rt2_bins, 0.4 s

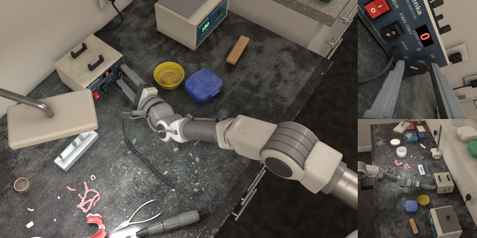R 672 578 45, 87 47 -13, 34 -38 86, 40. Camera -7 497 921, 50 -6 -86, -14 -99 -2

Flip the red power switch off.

0 114 123 134 158 160 127 126
